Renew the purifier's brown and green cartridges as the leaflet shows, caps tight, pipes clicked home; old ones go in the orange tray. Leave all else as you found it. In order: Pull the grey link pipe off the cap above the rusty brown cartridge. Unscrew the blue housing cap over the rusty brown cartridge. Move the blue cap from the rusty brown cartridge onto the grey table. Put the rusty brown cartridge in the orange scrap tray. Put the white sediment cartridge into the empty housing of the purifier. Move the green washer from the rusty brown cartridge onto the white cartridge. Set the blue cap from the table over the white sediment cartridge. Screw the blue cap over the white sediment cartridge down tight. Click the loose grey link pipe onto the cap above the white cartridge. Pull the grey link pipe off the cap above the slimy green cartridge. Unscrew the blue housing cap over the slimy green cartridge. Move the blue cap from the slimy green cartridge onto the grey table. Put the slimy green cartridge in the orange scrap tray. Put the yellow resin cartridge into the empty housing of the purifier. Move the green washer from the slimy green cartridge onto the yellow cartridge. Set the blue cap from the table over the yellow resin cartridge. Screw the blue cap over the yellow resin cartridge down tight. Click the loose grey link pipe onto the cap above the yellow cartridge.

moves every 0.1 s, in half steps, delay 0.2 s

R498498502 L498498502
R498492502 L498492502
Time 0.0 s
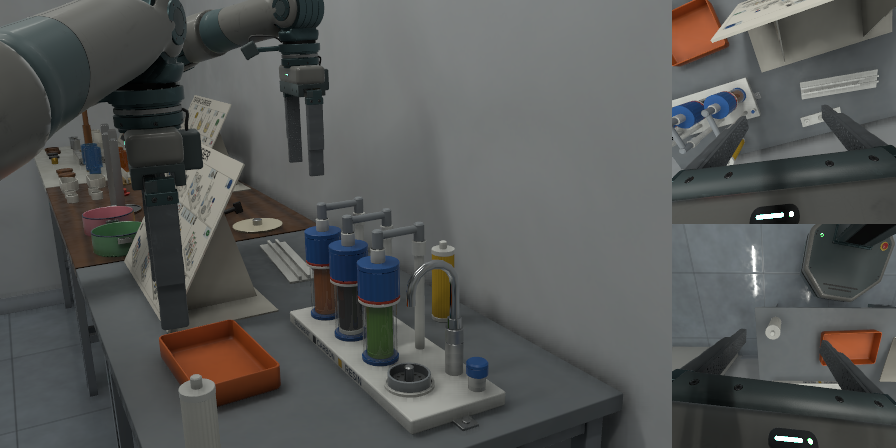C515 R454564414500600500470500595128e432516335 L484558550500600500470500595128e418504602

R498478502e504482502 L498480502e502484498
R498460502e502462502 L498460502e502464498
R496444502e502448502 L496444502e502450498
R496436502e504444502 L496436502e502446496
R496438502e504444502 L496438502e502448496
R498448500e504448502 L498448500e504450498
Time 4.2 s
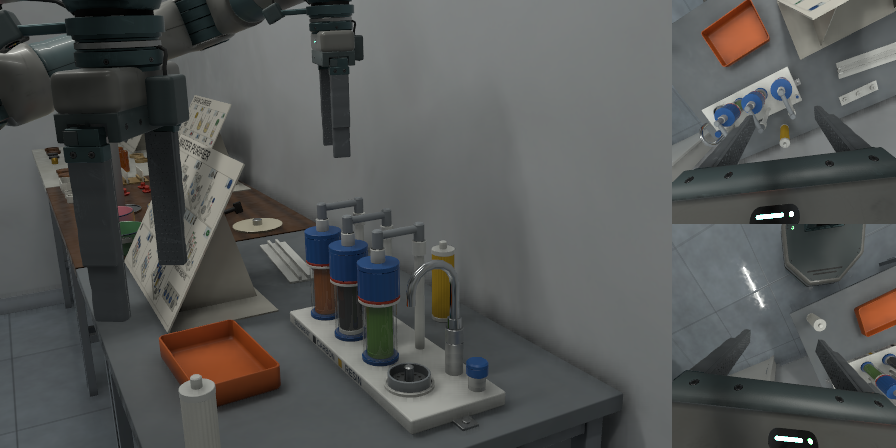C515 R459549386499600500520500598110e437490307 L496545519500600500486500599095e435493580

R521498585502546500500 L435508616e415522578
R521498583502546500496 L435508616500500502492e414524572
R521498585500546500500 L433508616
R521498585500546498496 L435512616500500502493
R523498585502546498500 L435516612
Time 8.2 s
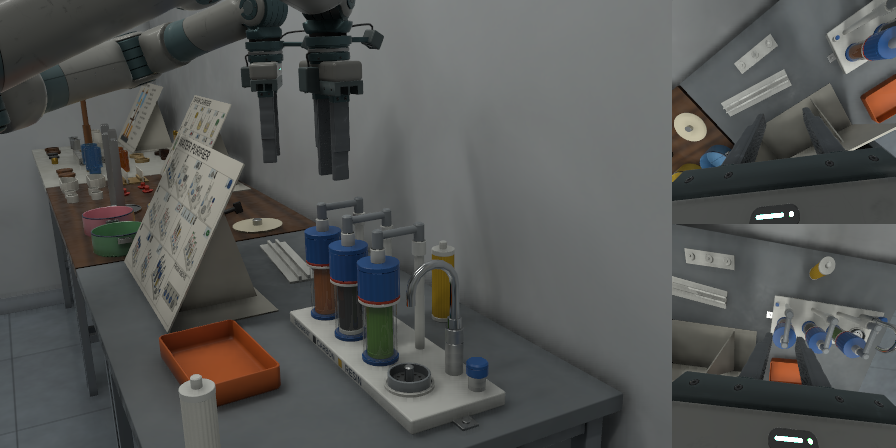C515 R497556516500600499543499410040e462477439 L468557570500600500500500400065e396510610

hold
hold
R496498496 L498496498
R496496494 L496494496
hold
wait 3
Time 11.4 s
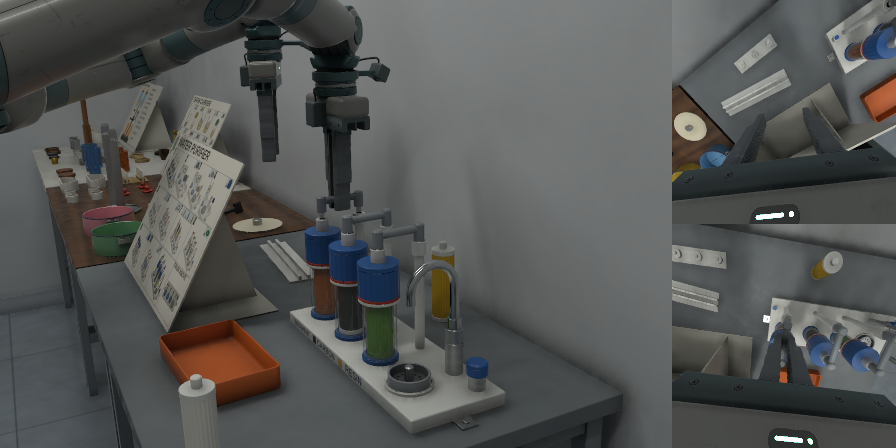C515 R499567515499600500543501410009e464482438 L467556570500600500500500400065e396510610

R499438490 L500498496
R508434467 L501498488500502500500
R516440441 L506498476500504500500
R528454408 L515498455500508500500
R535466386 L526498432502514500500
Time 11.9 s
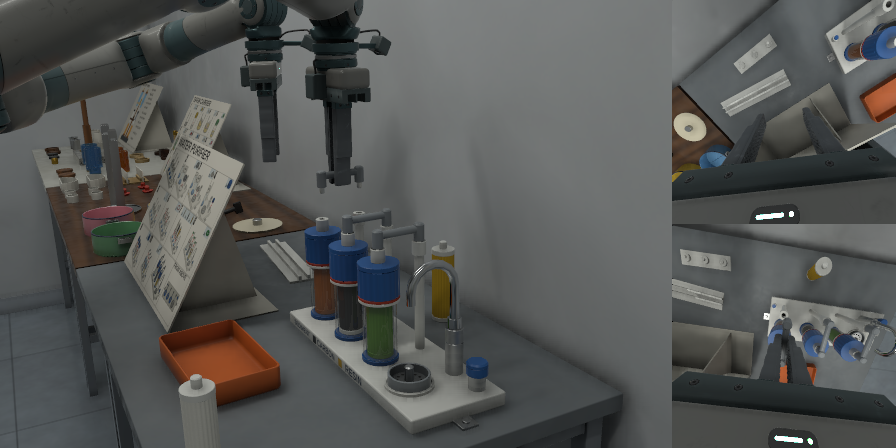C515 R500555512499600500543501410009e464476434 L468556569500600500500500400065e397510609

R540478371 L534500408502518500500e570488468
R540486365 L543500389500522500500e585484457
R540492365 L546500379500524500500
R540492365 L550500373500526498500
R542492365e510492399 L550502371500526500500
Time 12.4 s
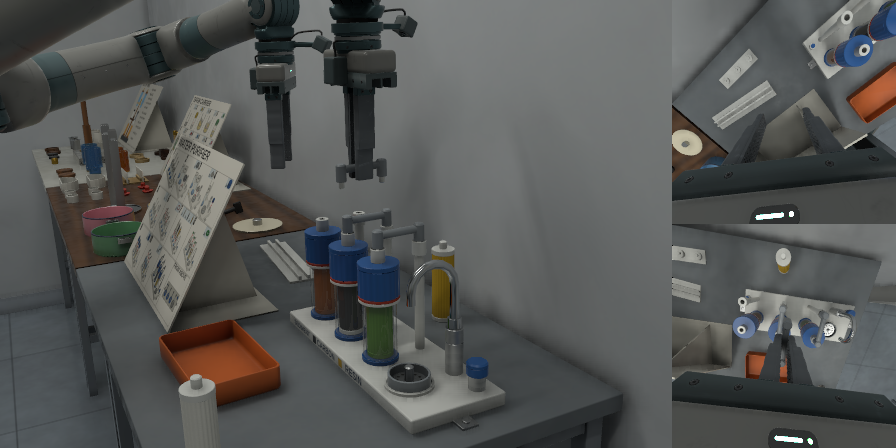C515 R508551486499600501543501410009e469470411 L476557550499600500487500401065e411507602

R542492365 L550502371500526500500
R540492365 L548506373498524500500e597496420
R540494363 L546512377498524498500e587496420
R540494363 L541524393498522498500
R542494365 L531532414500520498500
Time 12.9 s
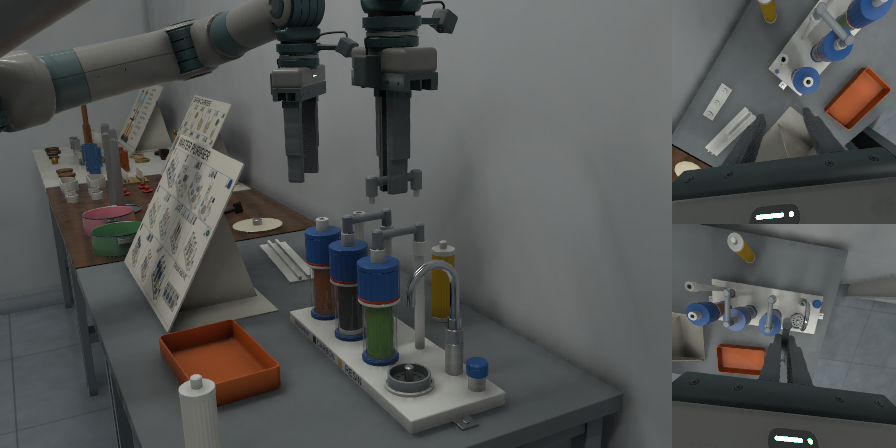C515 R517550458499600501543501410009e470468388 L487558524499600500469500405065e432505587

R542498367 L521534445500514498500
R540504371e495516422 L510530469
R533518388 L503518488
R524526410
R516532441
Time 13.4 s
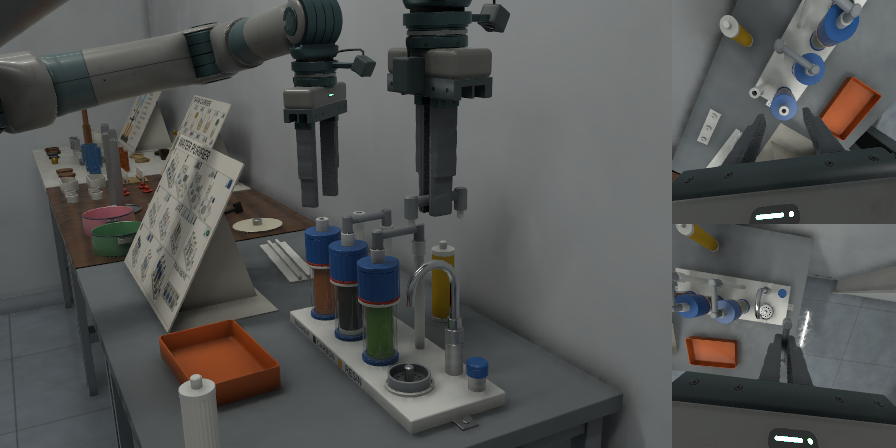C515 R526550431499600501543501410009e468470369 L491565512500600500460500408065e440508579

R508528467
R503520486
hold
hold
R498498500500500498500
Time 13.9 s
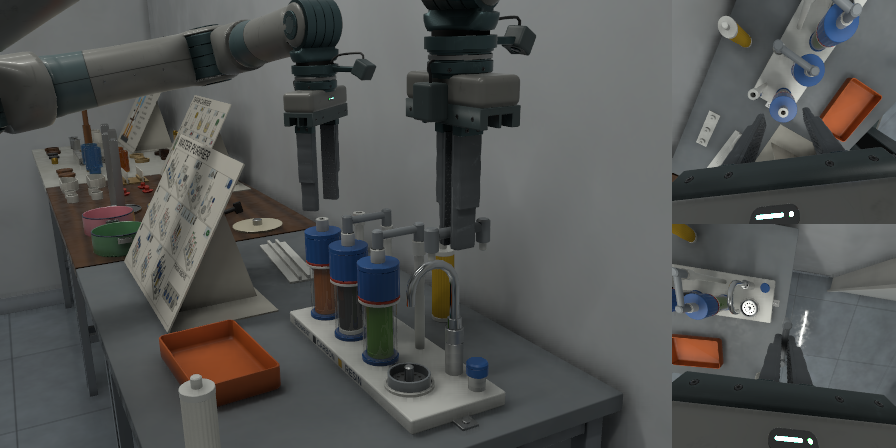C515 R529556423499600500543501410009e469474364 L492565512500600500460500408065e440508579

hold
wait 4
R496498500 L498500500
hold
hold
R498498500
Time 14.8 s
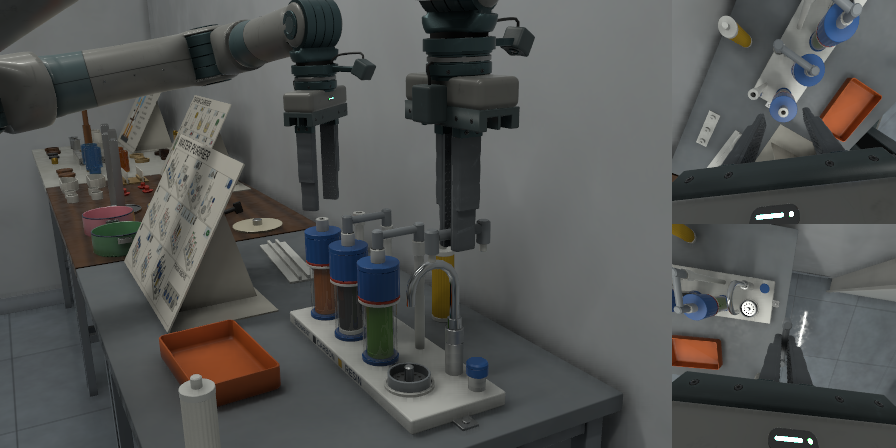C515 R529556423500600500543500410009e469473364 L491565512500600500460500408065e440508579

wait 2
L498504500
L498514500
L496530500
L496544500
L498554502
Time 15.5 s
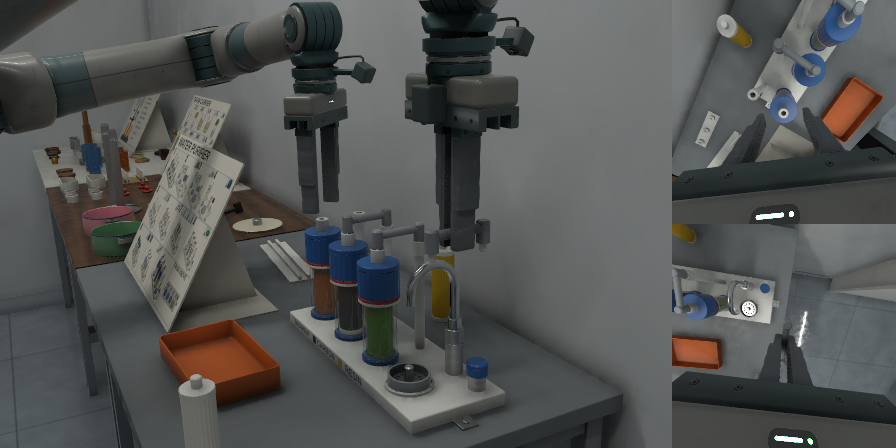C515 R529556423500600500543500410009e469473364 L491567512500600500460500408065e440510579

L498560502
L498558500
L496556500
L498544500500500500500
L498532500
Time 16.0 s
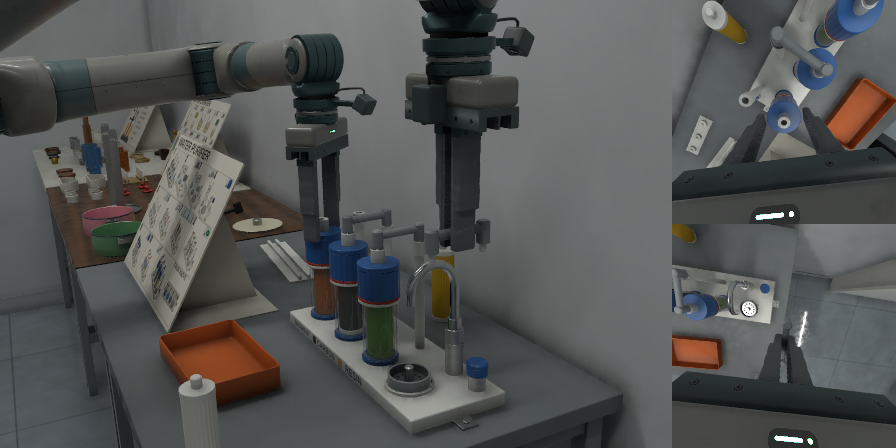C515 R529556423500600500543500410009e469473364 L491579513500600500460500408065e440517580

hold
L498506498
Le502498498
hold
hold
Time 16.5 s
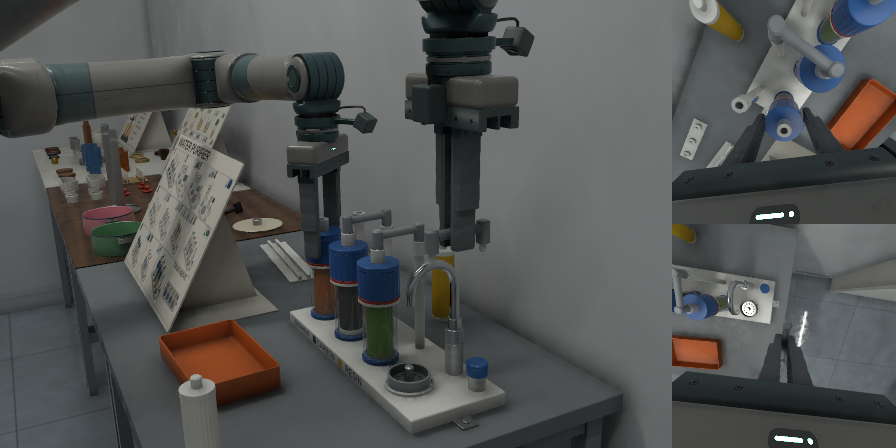C515 R529556423500600500543500410009e469473364 L491584512500600500460500408065e440519580

hold
L498498500500500500460
L498498500500500500460
L498498500500500500460
L498498500500500500490
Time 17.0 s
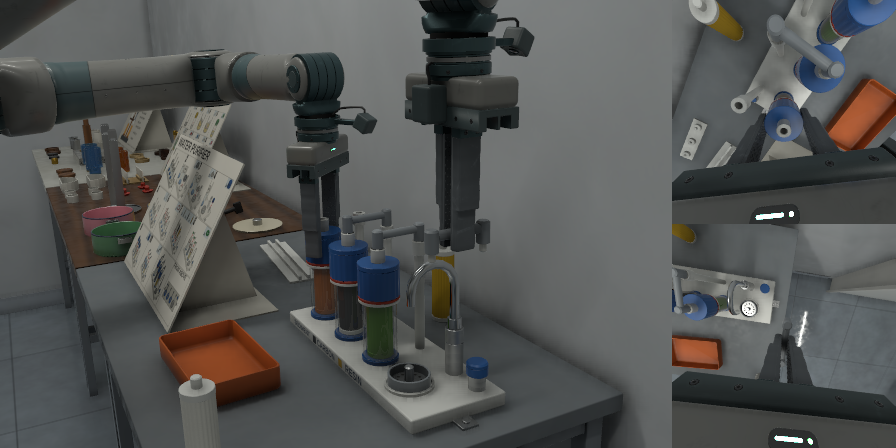C515 R529556423500600500543500410009e469473364 L491584512500600500460500408057e440519580

L498498500500476500490
L498498500500436500490
L498498498500396500500e502500498
L498496500500376500500
L498496500500368500500
Re502506506 L498496500500368500500e502498498
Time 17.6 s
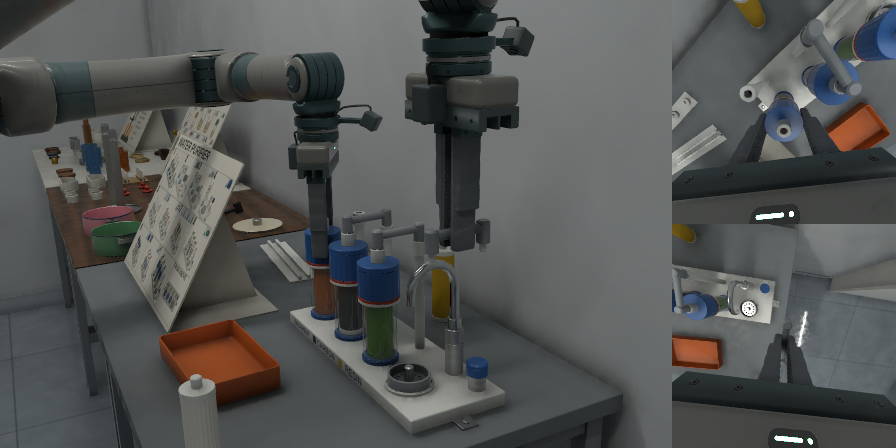C515 R529556423500600500543500410009e469473364 L491584512500600500507500400057e440518580

L498496500500366500500
L498496500500366500500
L498496500500366500500e500498500
L498496500500366500500
L498498500500366500500
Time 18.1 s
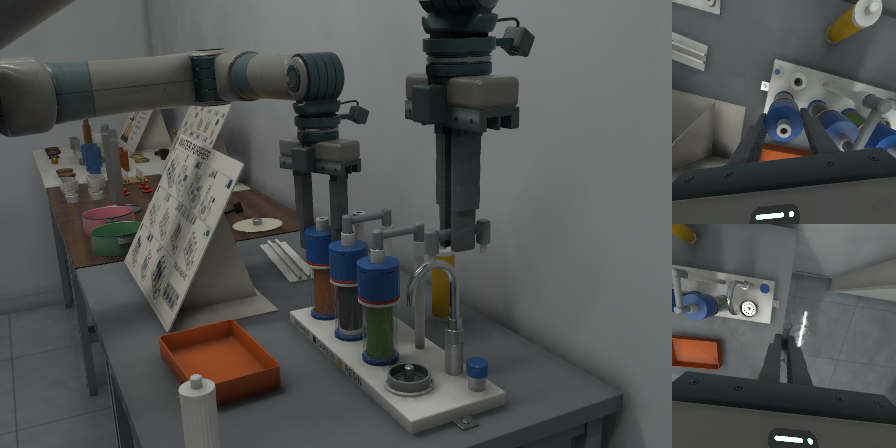C515 R529556423500600500543500410009e469473364 L491584512500600500586500449057e440518580

L498498502500366500500
L498498502500366500500e500496500
L496496502500368500500
L496496502500368500500
L496496502500366500500
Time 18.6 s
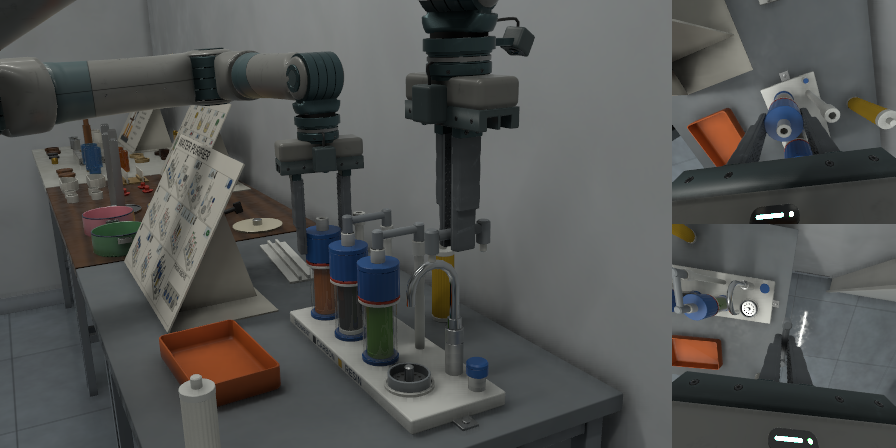C515 R529556423500600500543500410009e469473364 L492584512500600500590500543057e440517580

L496496500500366500500e502498498
L496496500500366500500
L496496500500366500500
L496496500500366500500e502496498
L496496500500366500500
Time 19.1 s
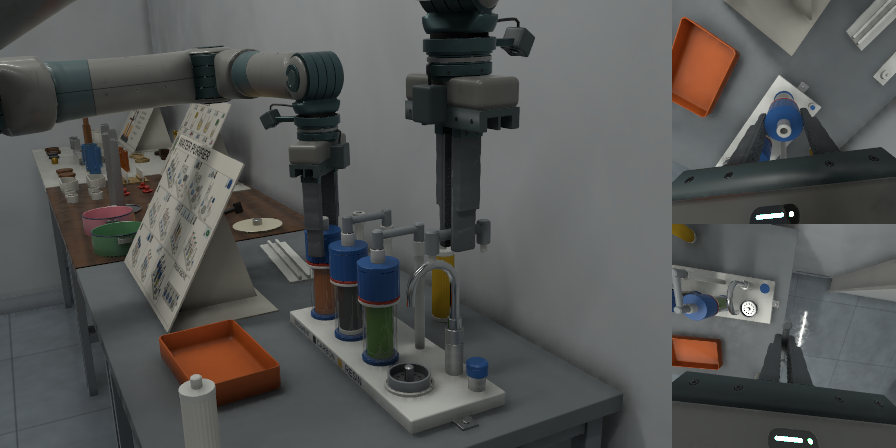C515 R529556423500600500543500410009e469473364 L492584512501600500515500599057e440517580

L496498500500366500500
L496498500500368500500
L496498500500368500500e502496498
L496498498500366500500
L496498498500366500500
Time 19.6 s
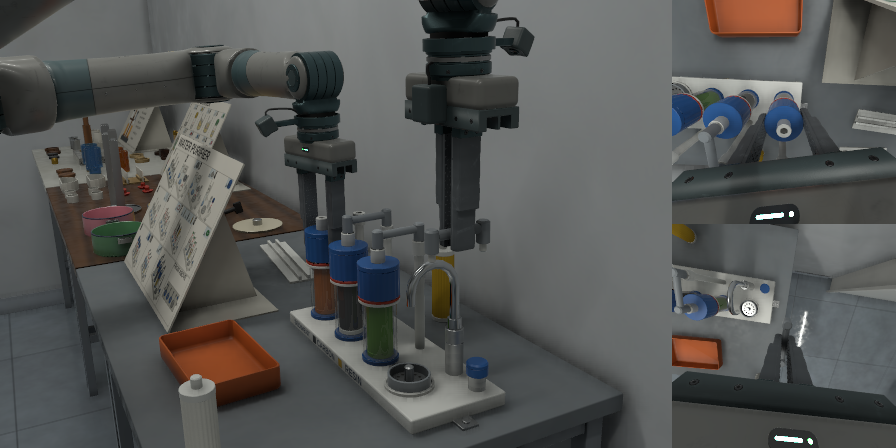C515 R529556423500600500543500410009e469473364 L492583513501600501427500568057e440516580

L496498498500390500510
L496498498498432500508
hold
L498498500500490500500
L498498500500520500500
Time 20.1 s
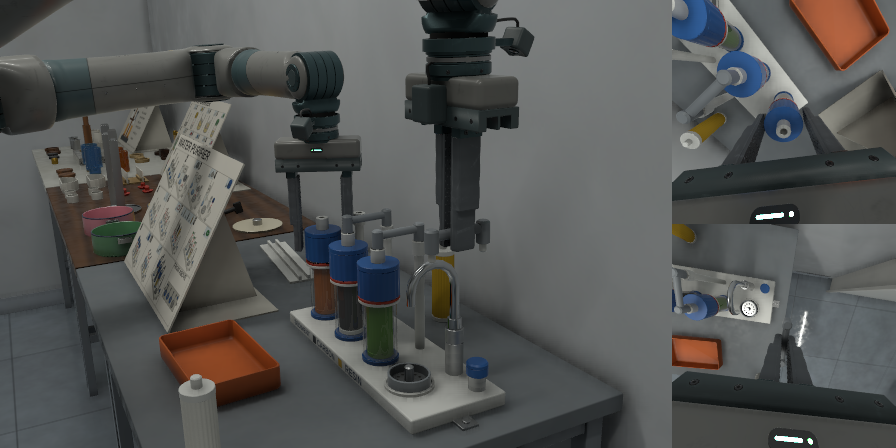C515 R529556423500600500543500410009e469473364 L491583512500600500400500506065e440516580

L498498500500564500500e502498498
L498498500500602500500
L498498500500624500500
L498498498500632500500
L498498498500634500500e502502498
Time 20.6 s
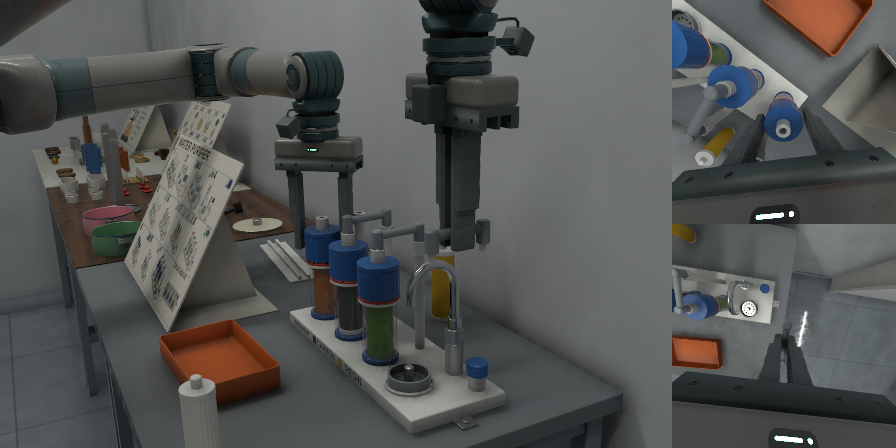C515 R529556423500600500543500410009e469473364 L491583513500600500414500551065e440516580

L498498498500634500500
L498496500500634500500
L498498500500634500500
L498498500500632500500e502502498
L498498500500632498500
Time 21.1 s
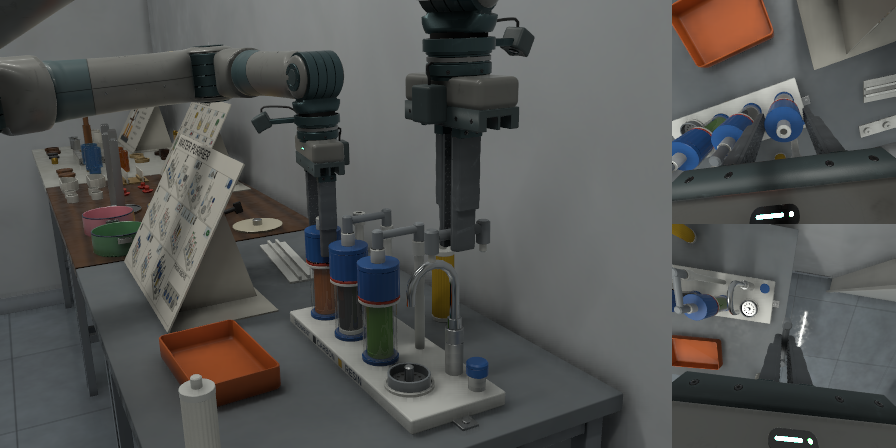C515 R529556423500600500543500410009e469473364 L491583512500600500494500600065e440517580

L498496498500634498500
L498498498500634500500
L498498498500634500500e504502496
L500498500500634500500
L498498500500634498500
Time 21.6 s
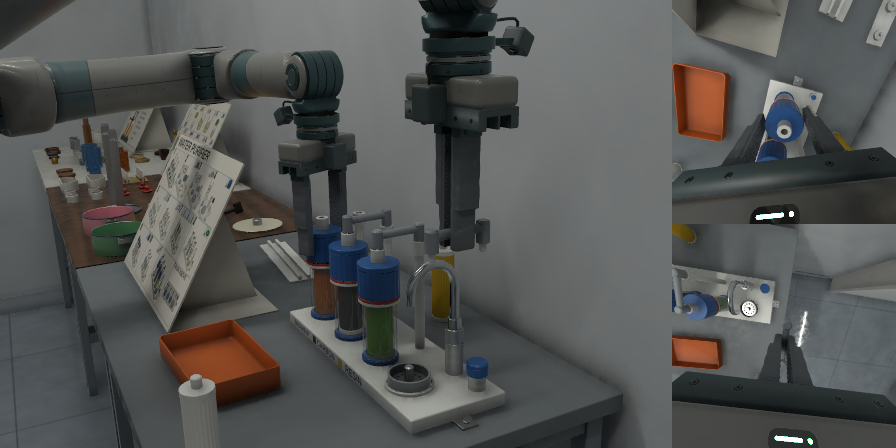C515 R529556423500600500543500410009e469473364 L491583512500600500579500561065e440517580

L498498500500632498500
L498498500500632498500e502502498
L498498500500634500500
L498498498500634500500
L498498498500634500500
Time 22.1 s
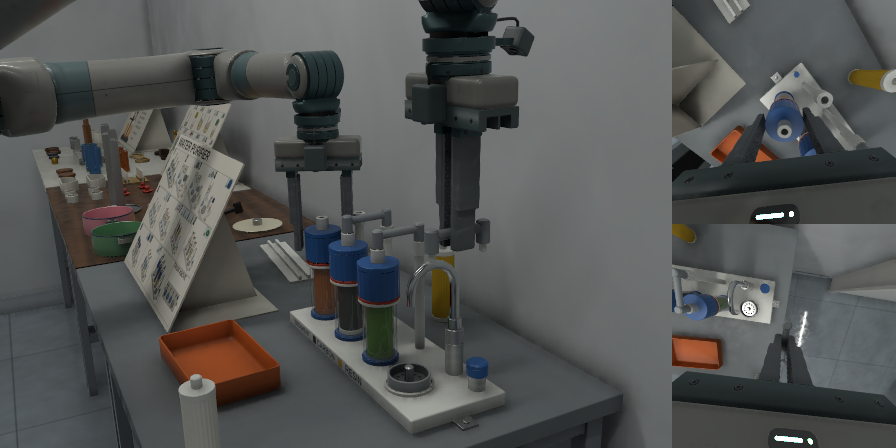C515 R529556423500600500543500410009e469473364 L491583513500600499595500469065e440518580

L498498498500632498500e502502498
L498498500500634498500
L498498500500634498500
L498498500500634500500
L498498500500632500500e502502498
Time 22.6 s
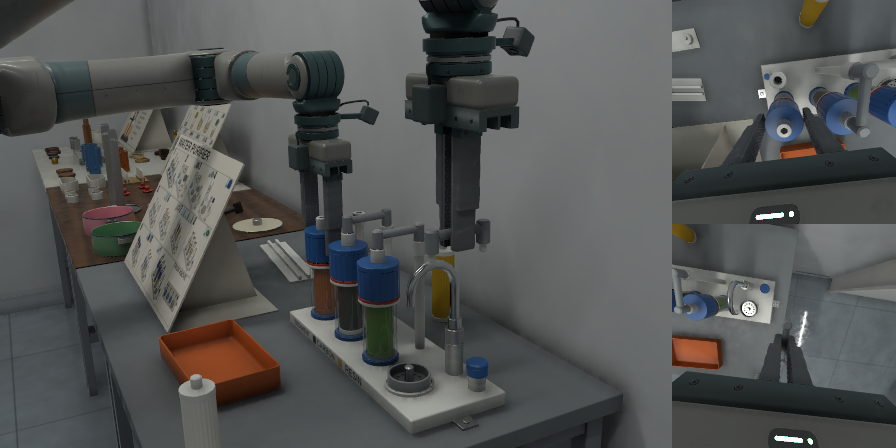C515 R529556423500600500543500410009e469473364 L491583512500600500527500404065e440518580

L498498500500610500500
L498498500500568500500
hold
L498498498500510500500
hold
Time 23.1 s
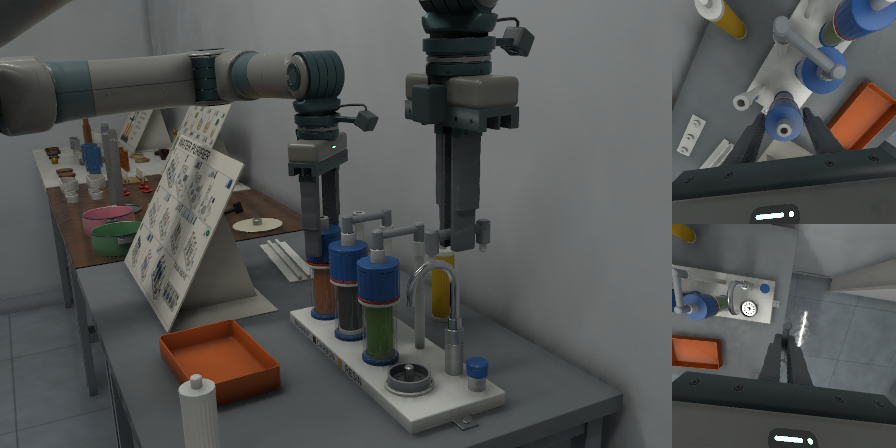C515 R529556423500600500543500410009e469473364 L491583513500600500461500408065e440518580

hold
L498498500500500500460
L498498500500500500460
L498498500500500500460
L498498500500500500490
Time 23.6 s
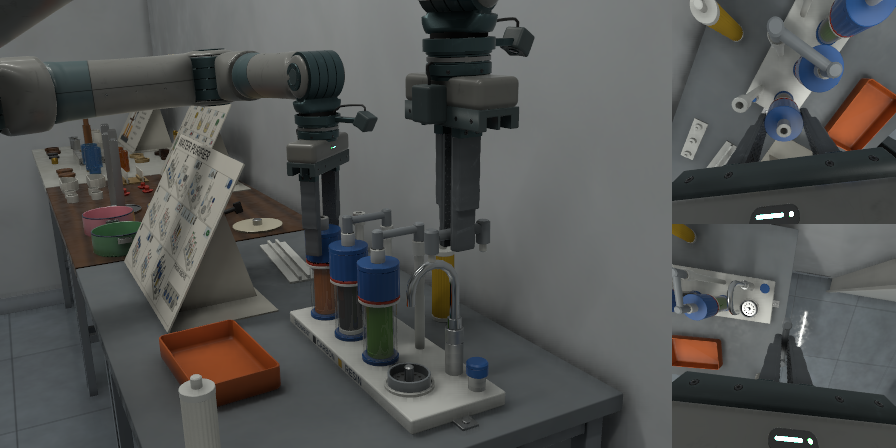C515 R529556423500600500543500410009e469473364 L491583512499600500459500409057e440518580

L498498500500492500490
L498498500500456500490
L498498500500414500500
Re502506506 L498498500500384500500e502498498
L498498500500372500500
L498498500500368500500
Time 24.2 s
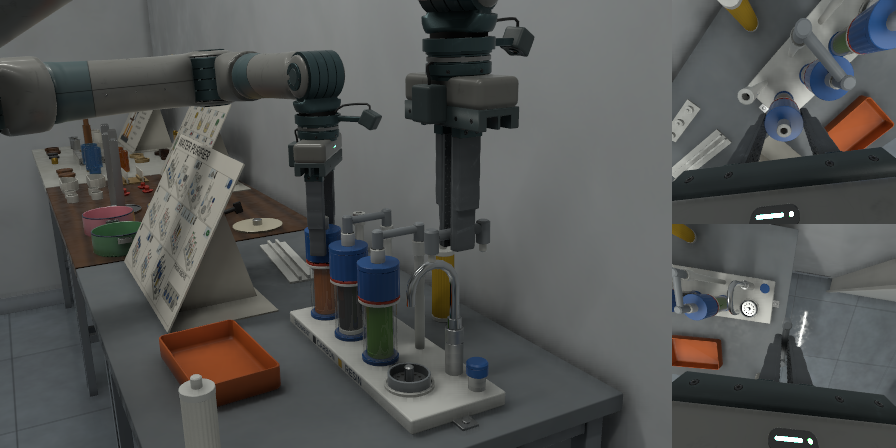C515 R529556423500600500543500410009e469473364 L491583512500600500497500400057e440518580

L498498500500366500500
L498498500500366500500e500498500
L498498500500366500500
L498498500500366500500
L498498500500366500500
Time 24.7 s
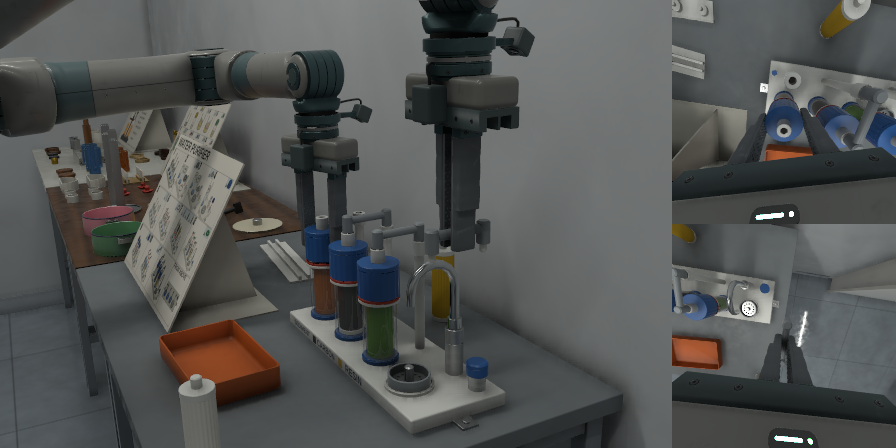C515 R529556423500600500543500410009e469473364 L491583512500600499581500441057e440518580

L498498500500366500500e502498498
L498498500500366500500
L496498500500366500500
L496498500500366500500e502496498
L496498500500366500500
